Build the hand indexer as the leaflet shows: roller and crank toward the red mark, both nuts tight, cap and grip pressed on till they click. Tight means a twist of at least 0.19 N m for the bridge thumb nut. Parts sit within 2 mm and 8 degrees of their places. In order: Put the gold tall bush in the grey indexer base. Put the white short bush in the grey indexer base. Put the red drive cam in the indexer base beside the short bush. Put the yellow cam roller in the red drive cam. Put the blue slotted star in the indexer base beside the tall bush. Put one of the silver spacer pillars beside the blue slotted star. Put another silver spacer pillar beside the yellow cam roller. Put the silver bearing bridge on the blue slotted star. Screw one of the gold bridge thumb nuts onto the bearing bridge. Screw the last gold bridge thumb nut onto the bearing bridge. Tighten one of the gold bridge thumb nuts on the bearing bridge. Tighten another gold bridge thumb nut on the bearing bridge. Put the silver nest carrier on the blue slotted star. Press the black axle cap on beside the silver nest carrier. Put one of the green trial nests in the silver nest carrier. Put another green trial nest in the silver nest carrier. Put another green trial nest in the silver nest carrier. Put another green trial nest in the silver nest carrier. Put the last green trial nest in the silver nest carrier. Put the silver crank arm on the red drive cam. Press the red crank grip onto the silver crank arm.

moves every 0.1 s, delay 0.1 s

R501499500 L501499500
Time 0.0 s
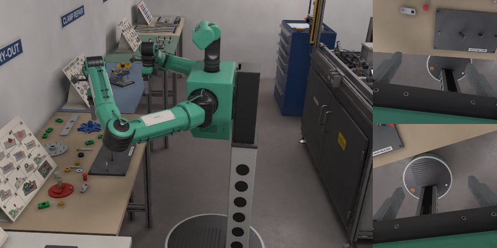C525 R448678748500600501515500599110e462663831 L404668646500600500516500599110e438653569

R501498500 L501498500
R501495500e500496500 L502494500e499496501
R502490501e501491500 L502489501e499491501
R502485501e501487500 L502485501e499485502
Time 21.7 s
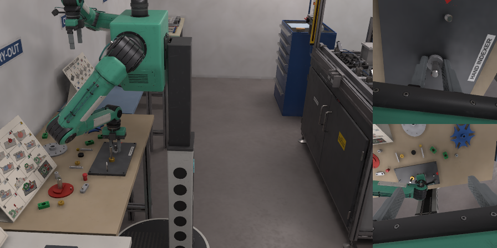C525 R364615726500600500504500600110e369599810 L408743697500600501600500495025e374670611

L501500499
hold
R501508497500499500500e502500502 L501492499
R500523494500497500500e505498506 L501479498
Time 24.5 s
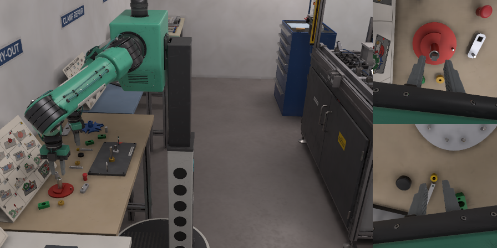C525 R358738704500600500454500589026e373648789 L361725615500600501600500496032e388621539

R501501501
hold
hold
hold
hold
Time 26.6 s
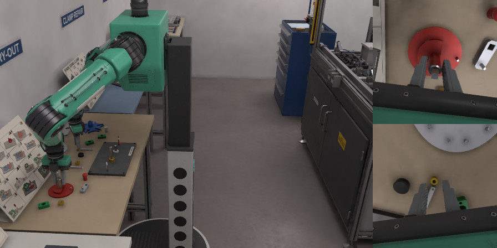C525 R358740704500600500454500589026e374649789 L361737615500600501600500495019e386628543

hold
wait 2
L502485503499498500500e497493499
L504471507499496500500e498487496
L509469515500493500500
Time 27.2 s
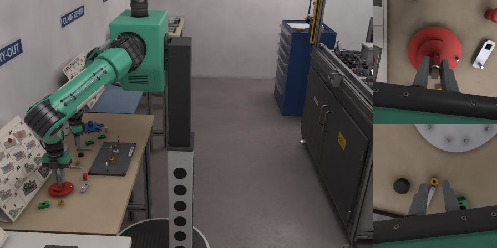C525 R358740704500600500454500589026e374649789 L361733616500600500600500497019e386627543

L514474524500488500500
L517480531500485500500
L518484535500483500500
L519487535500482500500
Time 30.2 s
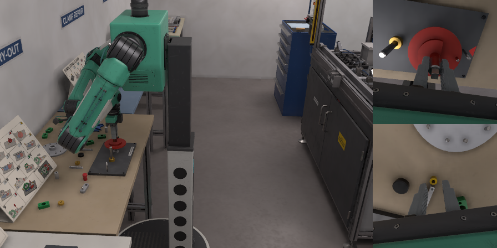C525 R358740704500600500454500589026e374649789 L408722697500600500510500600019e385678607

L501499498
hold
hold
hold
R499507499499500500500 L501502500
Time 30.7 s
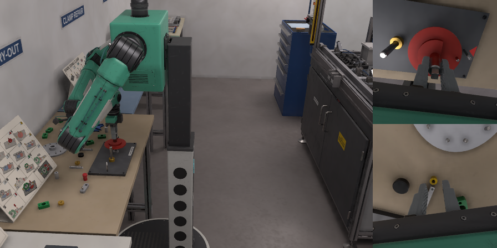C525 R358740704500600500454500589026e374649789 L408723697500600500510500600019e385678607

R498514498 L501506501
R500513499 L501507500499500499500
R501509499500500501474 L501508499e498499500
R501505499 L501512499500500500500e499499498
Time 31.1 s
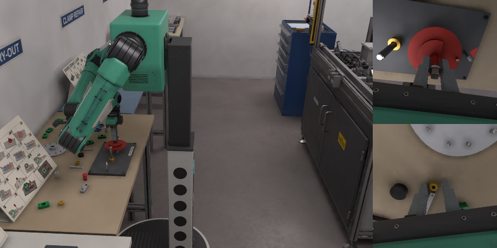C525 R357745704500600499454501589026e375651787 L408725697501600500510500600019e385678607

L501516500
L501513499
L501507499
hold
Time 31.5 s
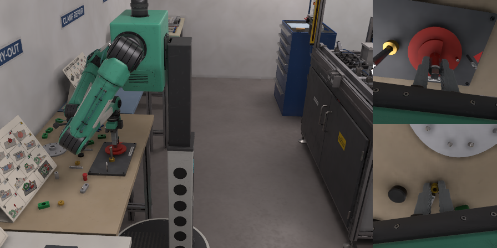C525 R357746704499600499454501589013e375652787 L408731697500600500510500600019e386679606

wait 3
R501499499
hold
hold
R501499499
hold
hold
L501501500500500500510
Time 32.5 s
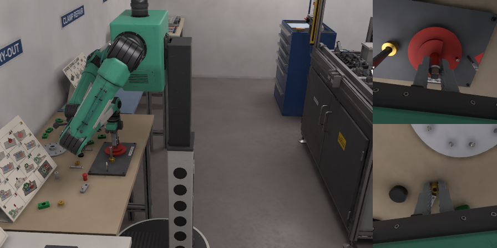C525 R357746703499600499454501589013e375652787 L408732697500600500510500600019e387679606

hold
hold
hold
L501492499
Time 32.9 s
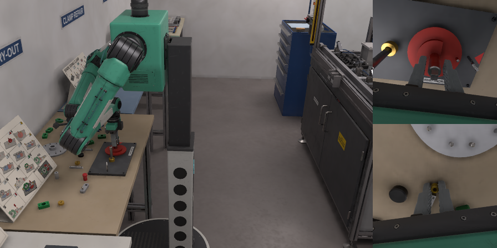C525 R357746703499600499454501589013e375652787 L407732697500600500510500600029e387679606

L501481499
L501473498
L500470497e491494501
R501492500 L498474488e490492492
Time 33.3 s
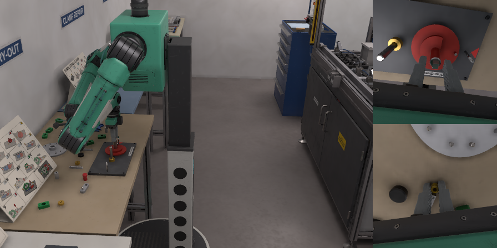C525 R357746703499600499454501589013e375652787 L408724696501600500510500600029e386678606

R502479500500499500500 L496481476e493490478
R507472499 L494491463e497488463
R517472500500498500500 L492500453e501484449
R530477501500496500500 L492507447e505481443
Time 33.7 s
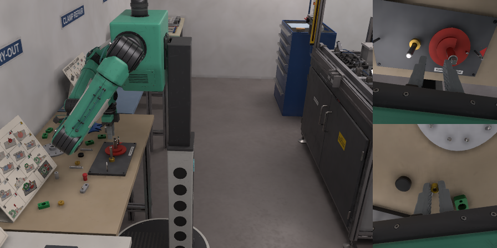C525 R360737704499600499453501588013e374648789 L405717684500600500510500600029e383674597

R543484502500494500500 L492511448e509478442
R551489503500492500500 L493513455e511479450
R554492504500492500500 L496512465e510483463
R555494504500492500500 L498508478
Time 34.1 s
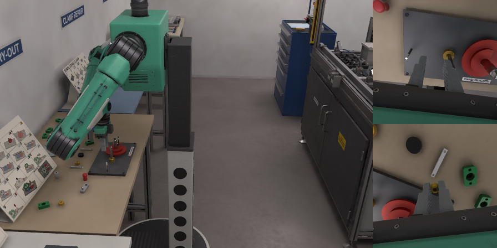C525 R378731705499600498444501583013e376647794 L401722663501600500510500600029e387665574

R554496504500492500500 L499503491
R552499504500493499500
R546503503500494499500
R535508502500495500500
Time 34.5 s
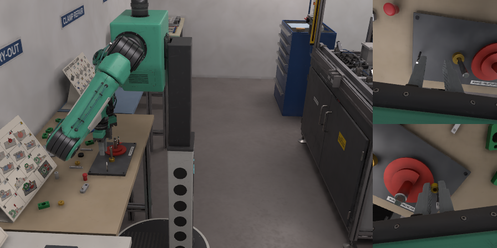C525 R403730707500600498435501576013e382653796 L401724660501600500510500600029e389663567

R522514501500496500500
R510514501
R504507500
hold
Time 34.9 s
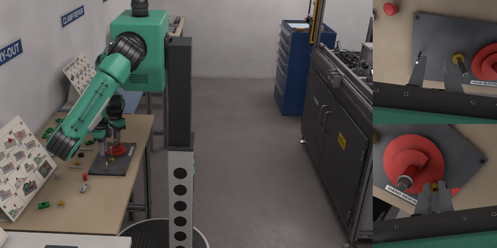C525 R409735707500600498432501573013e384657795 L401724660501600500510500600029e389663568

hold
R500503500
R500506500
R501507500
R502507500
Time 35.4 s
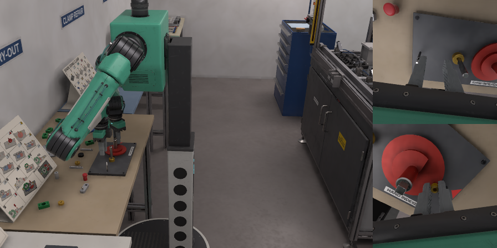C525 R409736707500600498432501573013e384657794 L401724660501600500510500600029e389663568

R501507500
R501507500
hold
hold
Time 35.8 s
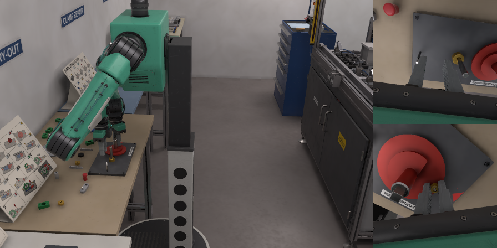C525 R409740707500600498432502573013e385658794 L401724660501600500510500600029e389663568

hold
R501500500501500500510
hold
hold
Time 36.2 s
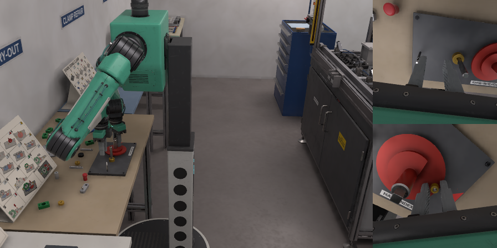C525 R409740707500600499432501573023e385658793 L401724660501600500510500600029e389663568

hold
R501498500 L498500499
R500487501 L485501494500502501500
R499476502 L470502488500504501500
R495472506500501500500 L459503483500505500500
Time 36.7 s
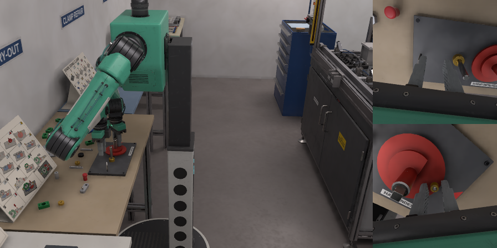C525 R409738707500600499432501573023e384658794 L398724659500600500511500599029e388661566

R489475513500502500511 L453503481500506500500e488474484
R481481524500503500500 L451503481500506500500e488475486
R474488533500504500500 L452504481500506500500e490478489
R471493539500504500500 L452504481500506500500
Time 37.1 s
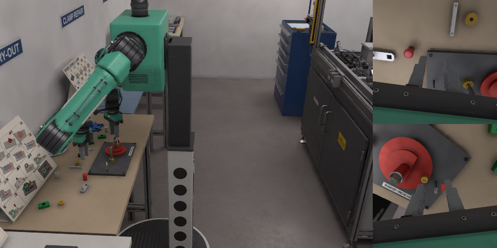C525 R404727713500600499434501575034e383649801 L378726651500600500519500598029e384651560

R471496540500504500500 L453505482500506500500
R470497541500505500500 L456509482500505500500
R470498540500505500500 L462512484500505501500
R469499540501505501500 L474515489
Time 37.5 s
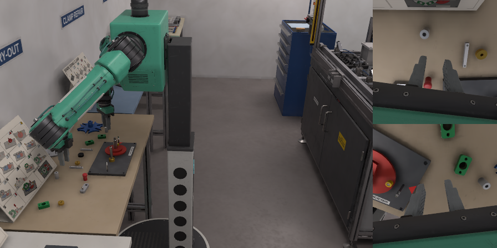C525 R390725730500600498439501579034e389636817 L357729643501600500528500596029e381645557

R469500541501505501500 L488517495
R470500541500504500500 L497511498500501500500
R471500540500504500500 L500503499
R470501540500505500500
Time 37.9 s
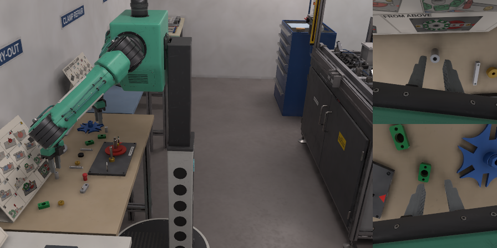C525 R376725748500600499445501584034e397625827 L349735640501600500531500595029e380645558

R470502540500505500500
R473505536501504500500
R478510529501504500500
R485514519
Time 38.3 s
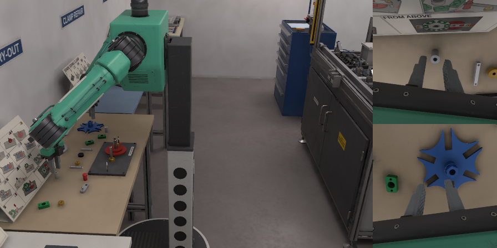C525 R363727765500600499451501587034e402619832 L349735640500600500531500595029e380645558

R493516510500501501500
R498510504
hold
hold
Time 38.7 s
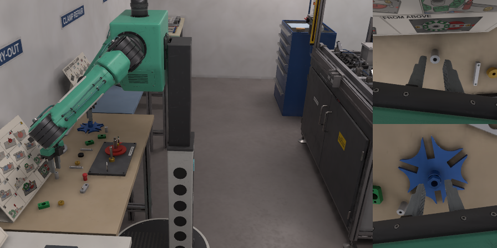C525 R359733771500600499453501588034e401621831 L349735640500600500531500595029e380645558

hold
R501507499
R501514498
R501513498
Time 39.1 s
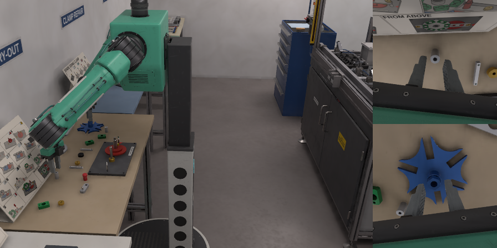C525 R359734771500600499453500588034e401621831 L349735640500600500531500595029e380645558

R501508500
hold
R501500499
R501499499500500500466
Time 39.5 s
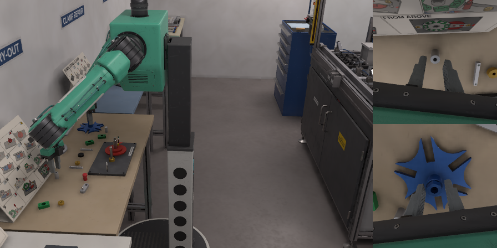C525 R359739770500600499453500588034e400624830 L349735640500600500531500595029e380645558

hold
hold
hold
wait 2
R502486497
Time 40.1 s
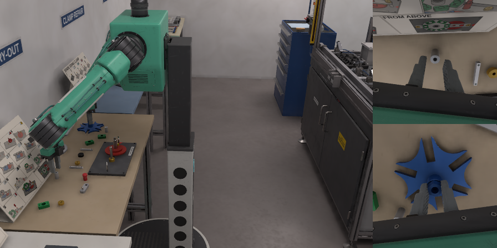C525 R359739770500600499453501588022e400624830 L349735640500600500531500595029e380645558

R504474493500501500500
R509470482500503500500
R515473471500505500500
R519478462500506500500e489502493
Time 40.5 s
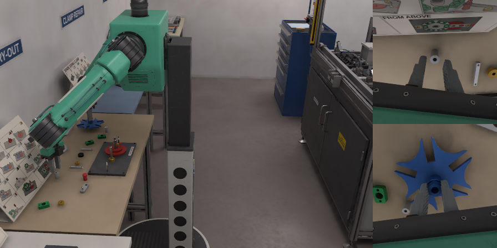C525 R361730767500600499455501589022e401621831 L349735640500600500531500595029e380645558

R522482457500506500500e484507488
R523485455500506499500
R524486455500507499500
R523486454500507500500
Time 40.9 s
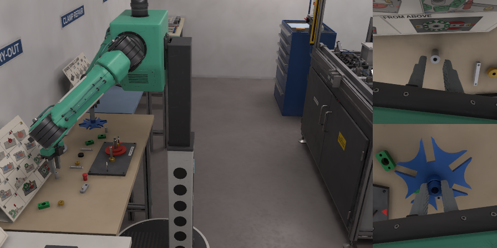C525 R371722747500600500465501594022e394625825 L349735640500600500531500595029e380645558

R524487454500507500500
R524487455500507500500
R523487455500507500500
R523487454499507500500
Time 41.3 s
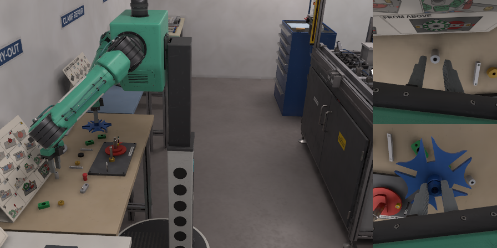C525 R380716727500600500475500597022e385635814 L349735640500600500531500595029e380645558

R523488454499507500500
R524489454500507500500
R524490455500506500500
R524491454499506500500
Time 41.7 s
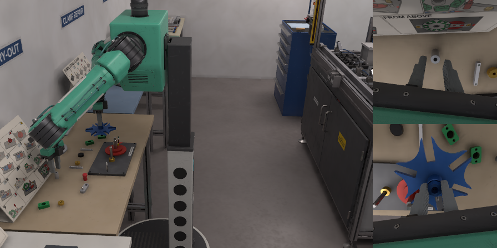C525 R389712710500600500485500599022e378643801 L349735640500600500531500595029e380645558

R524493454499507500500
R524494455500507500500
R524495455500507500500
R522499459499506500500
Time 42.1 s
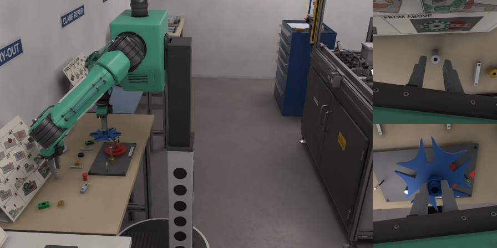C525 R399709690500600500495500600022e373655779 L349735640500600500531500595029e380645558

R519504465499505500500
R513510477500504500500
R508513488
R503508497 L501499502
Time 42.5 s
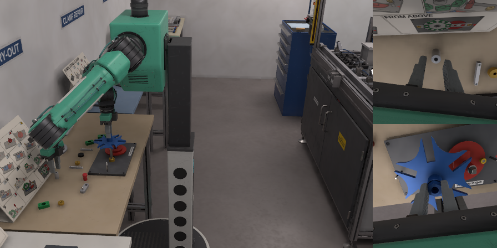C525 R407711674500600500503500600022e374663761 L349735639500600500531500595029e380645558

hold
R501499501
hold
hold
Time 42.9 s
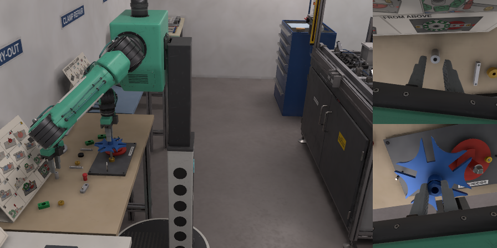C525 R407714673500600499504501600022e375664760 L349735640500600500531500595029e380645558

hold
R502499502
R502499503
hold
